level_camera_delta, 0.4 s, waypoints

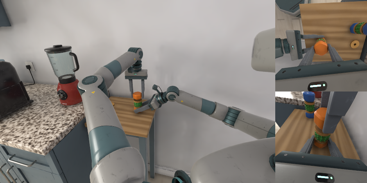R -24 509 780, -78 54 31, 36 -1 93, 56. L -23 411 780, 0 100 0, -98 0 17, 56. Base. Camera 1388, -2 44 90, 100 5 0

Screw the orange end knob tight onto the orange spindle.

R500500500499500500490 L500501500499514499490
